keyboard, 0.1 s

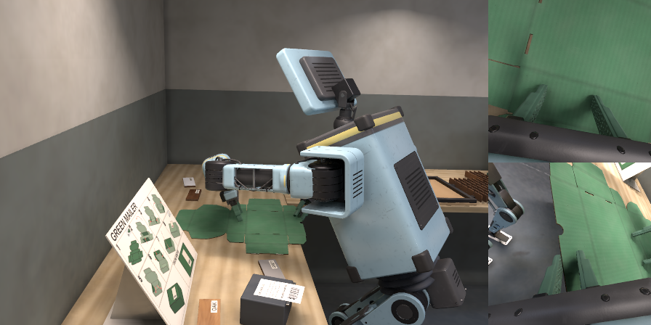R 243 619 1523, -52 61 -60, -77 -64 1, 23. L -2 613 1509, 36 93 1, 2 0 -100, 70. Base. Camera 631, 1 25 97, 100 -3 0

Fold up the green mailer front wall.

R> a3 r13 x1 L> l1
